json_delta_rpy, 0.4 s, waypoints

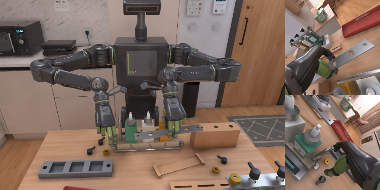R 450 -152 90, 0 -4 -100, 95 31 -1, 76, tips 15 1 124, 24 92 125, 7 93 125, -10 41 64, -21 39 59. L 498 96 146, 0 0 -100, -98 -18 0, 33, tips 15 -22 124, 24 -69 125, 6 -70 125, -10 -43 56, -22 -42 51. Base. Camera 1160 -41 664, -88 4 -47, 4 100 0

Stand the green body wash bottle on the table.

{"right": {"position": {"x": -22.7, "y": 58.8, "z": 72.6}, "rotation": {"roll": -4.5, "pitch": -1.1, "yaw": -11.7}, "grip": 0.79, "thumb": {"thumb_x": 0.1, "thumb_y": 0.1, "thumb_z": 0.0}, "index": {"index_x": -0.1, "index_y": 0.1, "index_z": -0.3}, "middle": {"middle_x": 0.0, "middle_y": 0.2, "middle_z": 0.0}, "ring": {"ring_x": 0.0, "ring_y": -0.6, "ring_z": 0.9}, "little": {"little_x": 0.3, "little_y": -0.1, "little_z": 0.1}}, "left": {"position": {"x": 50.0, "y": 35.9, "z": -65.4}, "rotation": {"roll": -0.2, "pitch": -0.2, "yaw": 5.3}, "grip": 0.18, "thumb": {"thumb_x": 1.0, "thumb_y": -21.0, "thumb_z": -6.0}, "index": {"index_x": -0.8, "index_y": 11.8, "index_z": -2.9}, "middle": {"middle_x": 0.3, "middle_y": 8.4, "middle_z": -2.8}, "ring": {"ring_x": -0.1, "ring_y": -0.3, "ring_z": -0.2}, "little": {"little_x": 0.7, "little_y": 0.9, "little_z": 0.8}}}
